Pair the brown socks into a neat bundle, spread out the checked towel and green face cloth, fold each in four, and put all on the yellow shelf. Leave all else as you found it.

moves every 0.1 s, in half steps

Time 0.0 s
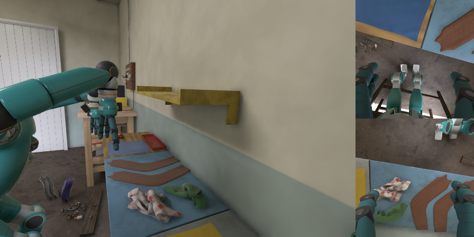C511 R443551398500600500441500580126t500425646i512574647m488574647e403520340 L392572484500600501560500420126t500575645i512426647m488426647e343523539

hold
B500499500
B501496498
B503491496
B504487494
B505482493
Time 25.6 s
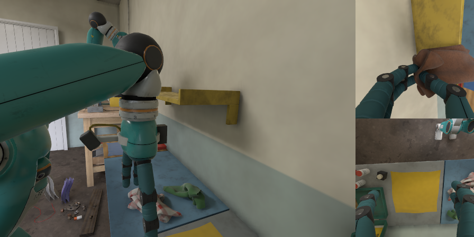C511 R487551317500600500459500591126t500425646i512574647m488574647e435520269 L459470475574558533441580491001t500515645i512498648m488497647e378488495

L617510552507502492500
L619520552509502493500
L617528550509504493500
L607534545506504494500
L576544531504504500500
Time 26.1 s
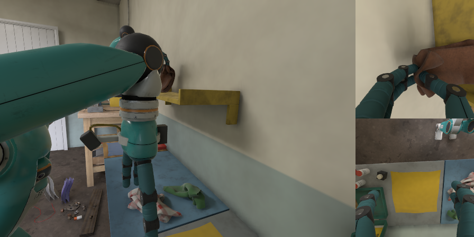C511 R487551317500600500459500591126t500425646i512574647m488574647e435520269 L488476488577553534444583498001t500515645i512498648m488497647e391494491

L539554515503504508500
L498558500503506516500
L469558486501508520500
L449548477501508522500
L442542472500508524500
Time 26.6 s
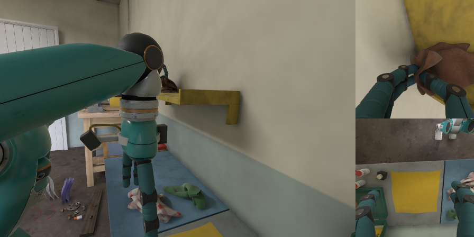C511 R487551317500600500459500591126t500425646i512574647m488574647e435520269 L483491486570565531431572503000t500515645i512498648m488497647e391498495

L442536474499508520500
L447534478499506516500e475500518
L451532479499504514500
L455528479499502512500
L465522484499502508500
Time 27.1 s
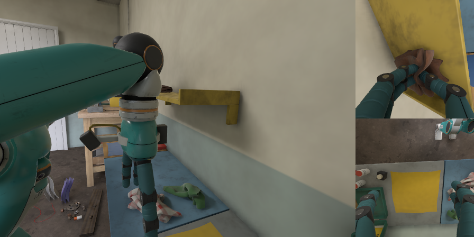C511 R487551316500600500459500591126t500425646i512574647m488574647e435520269 L470500480562573528423563506000t500515645i512498648m488497647e385499500

L477516490
L488510495498500504500
hold
hold
hold
L500498500
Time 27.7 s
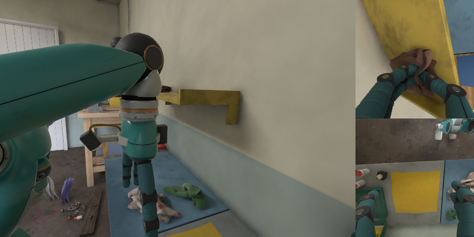C511 R487551316500600500459500591126t500425646i512574647m488574647e435520269 L468501479561574527422562506000t500515645i512498648m488497647e384499501

L500496500t500485493i500512493m500511494
L500494500t500496497i500496497m500496498
L500492500t500507500i500482499m500482500
L496486498t500510501i500479499m500479500
L488478495t500512502i500479500m500480500
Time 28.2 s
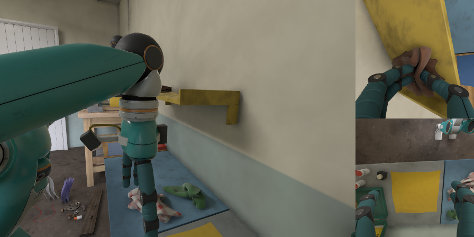C511 R487551317500600500459500591126t500425646i512574647m488574647e435520269 L467499479561575527422562506017t500519645i512485646m488485646e384498500

L467470486502500498500t500506501i500489500m500490500
L444466474502500496500i500496500m500497500
L418476464502500494500i500501501
L401492457500500494500
L403526459498498496500i500501500
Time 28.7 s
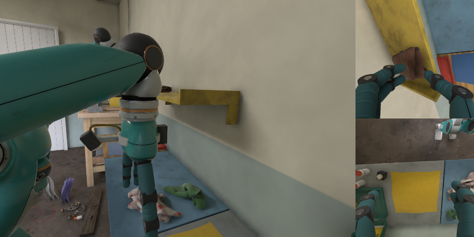C511 R487551317500600500459500591126t500425646i512574647m488574647e435520269 L450493471564571528424565507033t500526646i512476647m488475646e376495502

L414556462496494496500e454510527
L428578463492490497500e462512524
L443588460488488501500e479512517
L469596450484484505500e510508503
L494598437480480507500e541502487
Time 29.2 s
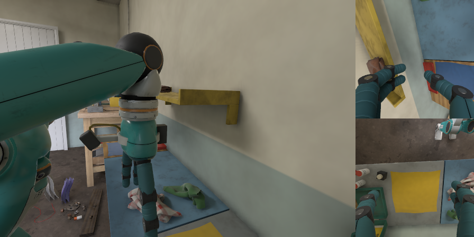C511 R487551317500600500459500591126t500425646i512574647m488574647e435520269 L433513460563572529426567494032t500526646i512476646m488476646e370498507

L513598431477478508500e562500474
L519594429475478508500
L521594429475476508500
L521596427475476508500
L521596427475476508500
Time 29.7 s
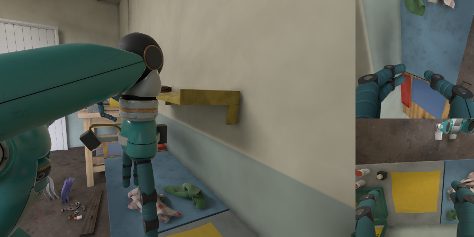C511 R487551317500600500459500591126t500425646i512574647m488574647e435520269 L437539441551582525426557465032t500526646i512476646m488476646e389500498

L523594427475476508500e573526457
L531592428473474510500e569530455
L539590428471472512500
L545586431471472514500
L547584431471472516500
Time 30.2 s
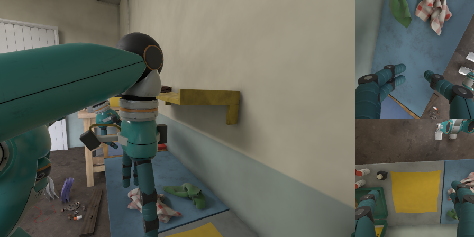C511 R487551316500600500459500591126t500425646i512574647m488574647e435520269 L446564421537592515434538435032t500526646i512476646m488476646e409510485

L549586429469472516500
L549586431471472514500
L546590437475476512500
L540588447481482509500
L529574462488490505500
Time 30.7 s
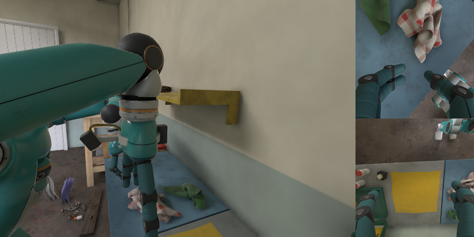C511 R487551317500600500459500591126t500425646i512574647m488574647e435520269 L458588403522597500448512415032t500526646i512476646m488476646e421528474

L518554477494496500500
L509526491
hold
hold
L500500502
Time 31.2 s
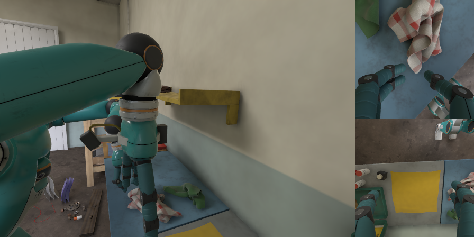C511 R487551317500600500459500591126t500425646i512574647m488574647e435520269 L460596400523597498450510414032t500526646i512476646m488476646e423533471

hold
hold
L500510500e500500500
L500522500e502508496
L500532498e502516500
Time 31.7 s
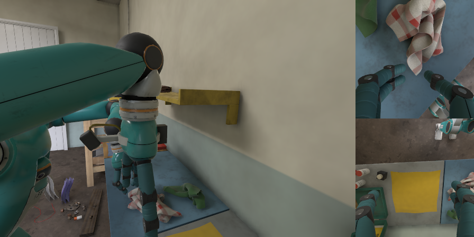C511 R487551317500600500459500591126t500425646i512574647m488574647e435520269 L460599400523597498450510414032t500526646i512476646m488476646e423534471

L500534498e502518500
L500526500e502514498
L500514500e500504500
L500506500e500502500
L500502500
